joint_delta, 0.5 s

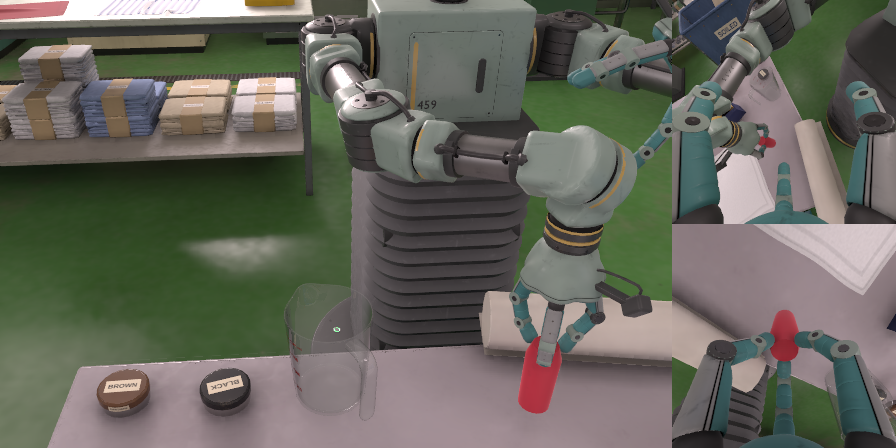R joints 89 -2 -78 48 -141 120 -84, 615 18 148, 2 0 -100, 4 -100 0, 29, tips 0 -21 146, 20 11 146, -21 12 147. L joints 85 35 -41 92 -98 115 -150, 469 92 399, -12 -78 -62, -99 6 11, 142, tips 0 82 147, 71 -41 147, -71 -41 147. Torso joints 209. Camera 1167 -278 677, -85 5 -53, 7 100 -1

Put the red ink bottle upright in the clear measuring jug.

R577678493749551604528485t500511495i487493494m514491493 L500501500500500500499500
